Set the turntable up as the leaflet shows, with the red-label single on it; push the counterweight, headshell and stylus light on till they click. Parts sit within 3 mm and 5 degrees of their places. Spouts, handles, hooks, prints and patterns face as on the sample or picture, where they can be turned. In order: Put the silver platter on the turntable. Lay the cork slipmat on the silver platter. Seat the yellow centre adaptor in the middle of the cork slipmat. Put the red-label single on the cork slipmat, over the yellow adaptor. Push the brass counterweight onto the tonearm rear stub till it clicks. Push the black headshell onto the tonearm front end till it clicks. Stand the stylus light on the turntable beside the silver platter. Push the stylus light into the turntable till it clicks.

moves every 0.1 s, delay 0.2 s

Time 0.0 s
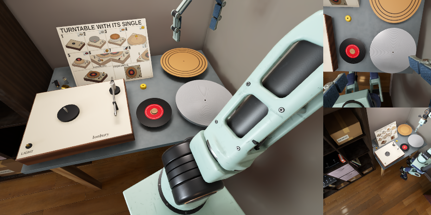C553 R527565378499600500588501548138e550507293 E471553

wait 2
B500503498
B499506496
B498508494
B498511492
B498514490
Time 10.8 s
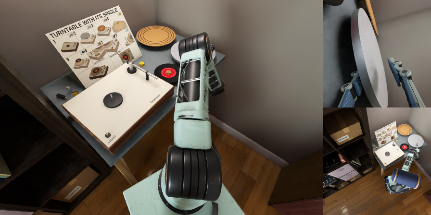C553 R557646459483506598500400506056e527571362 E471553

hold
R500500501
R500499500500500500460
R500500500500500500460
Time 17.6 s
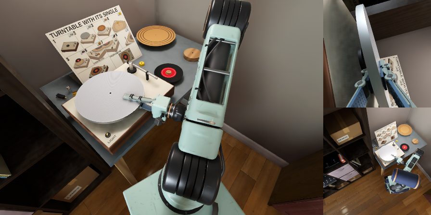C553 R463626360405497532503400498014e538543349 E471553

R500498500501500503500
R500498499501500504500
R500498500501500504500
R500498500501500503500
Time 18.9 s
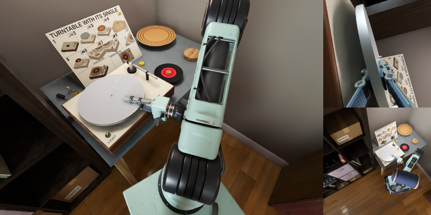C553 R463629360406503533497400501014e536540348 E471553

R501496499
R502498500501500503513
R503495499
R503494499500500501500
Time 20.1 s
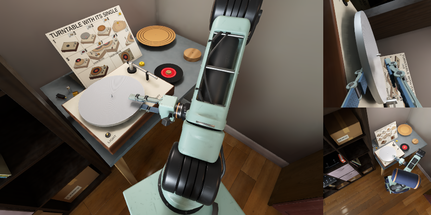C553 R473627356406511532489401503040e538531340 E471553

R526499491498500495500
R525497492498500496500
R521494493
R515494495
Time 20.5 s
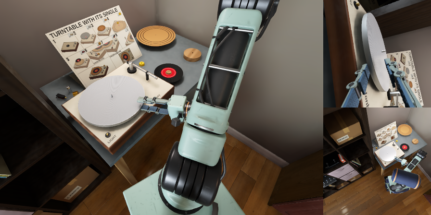C553 R483627352408521532480402507040e540525333 E471553

R509496497
R505498499
hold
hold
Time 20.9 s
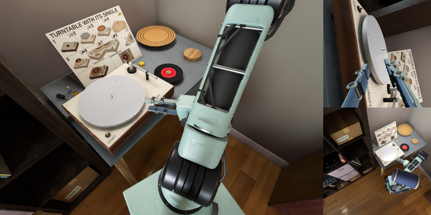C553 R489625350408523532479403508040e542523331 E471553

hold
R503495502
R507490507
R511486519
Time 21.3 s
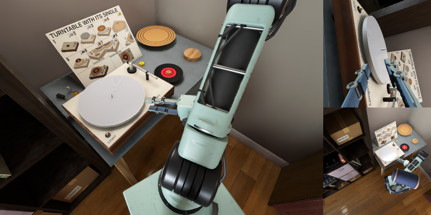C553 R489624351408522532479403508040e542522330 E471553

R512485532501500500500
R511487542501501500500
R509491549501502500540
R508494553500502501540
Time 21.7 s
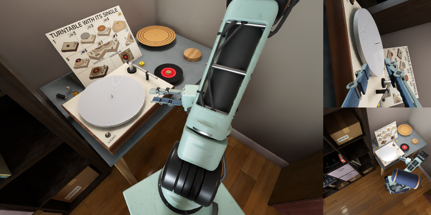C553 R494618363408523532478403507040e539519327 E471553

R507497553500503501540
R506498553501504501538
R506500553501504500500
R506502553500505500500
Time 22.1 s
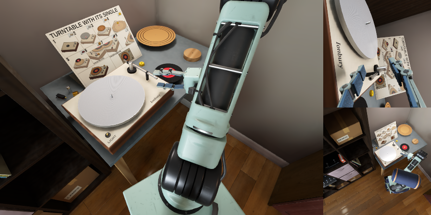C553 R498616386409521534480402507074e538523332 E471553

R505503553500506501500
R505504553501508501500
R506504553501509500500
R506505553501509500500
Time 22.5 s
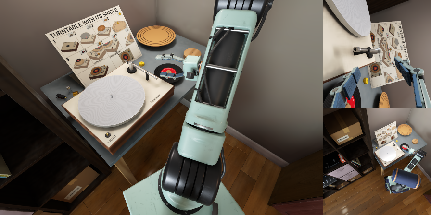C553 R500617409411520541481402508086e538530339 E471553

R505506553500510500500
R504507554500512500500
R504507553501512500500
R505508553501513500500
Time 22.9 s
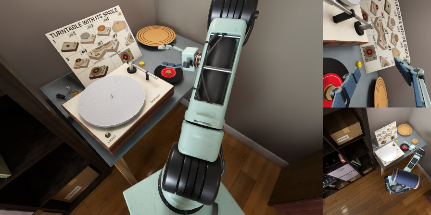C553 R502619432417520552483402510086e537537345 E471553

R505509553500514500500
R504510552500515500500
R504512553500516500500
R503513552500517500500
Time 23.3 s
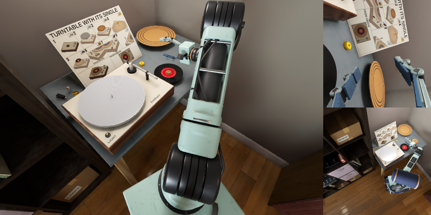C553 R504621456428519567486402513086e535546351 E471553

R503513552500518500500
R503515549501517500500
R503517547501517500500
R501518539500515500500
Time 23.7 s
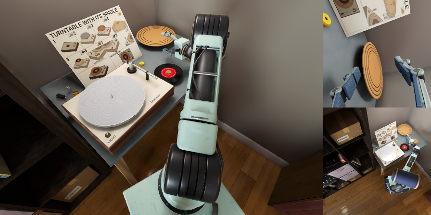C553 R505626478445518581490402515086e531556357 E471553

R500517529500512500500
R500515520500509500500
R501514514500507499500
R500509508500505499500
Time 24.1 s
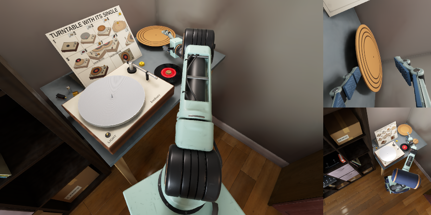C553 R506633492459517590494401516086e526566361 E471553

R500506504500503500500
hold
hold
hold
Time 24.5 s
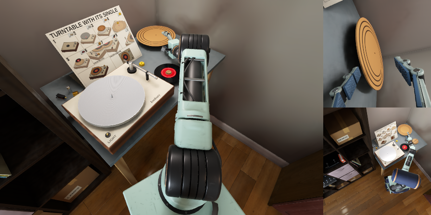C553 R506635494463517591494401516086e524569362 E471553

hold
R498502503
R496503507
R494504512
R494503515
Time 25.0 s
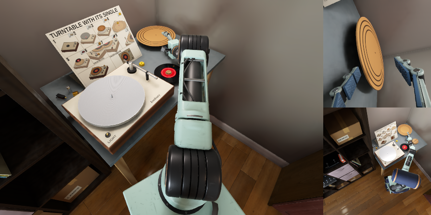C553 R505636496464517591494402516086e524571362 E471553

R495504513
R496503509
R498501506
R499500503500501500479
